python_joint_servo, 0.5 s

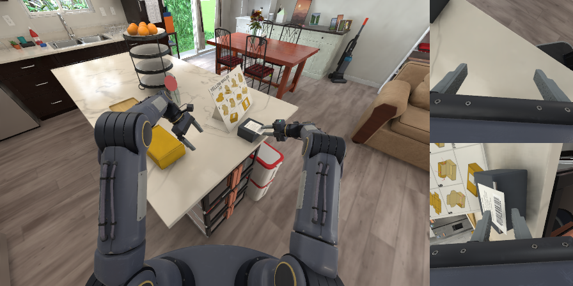R joints 12 63 -26 48 74 64 -19, 735 -285 82, 56 66 -50, -32 -38 -87, 32. L joints -19 51 -31 61 38 83 -115, 583 84 166, -11 -56 -82, -97 24 -3, 110. Torso joints 583. Base. Head 0 46. Camera 56 -1 683, 69 0 -72, 0 -100 0
right.servo_j([0.215, 1.106, -0.457, 0.844, 1.284, 1.125, -0.323])
right.gripper.move(0.032)
left.servo_j([-0.329, 0.886, -0.542, 1.069, 0.662, 1.442, -2.010])
left.gripper.move(0.110)
torso.move(0.583)
base.move(0.000, 0.000, 0.000)
head.move(-0.001, 0.800)

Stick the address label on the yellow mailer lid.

right.servo_j([0.211, 1.115, -0.455, 0.832, 1.284, 1.119, -0.314])
right.gripper.move(0.000)
base.move(0.000, 0.000, 0.001)
head.move(-0.002, 0.800)
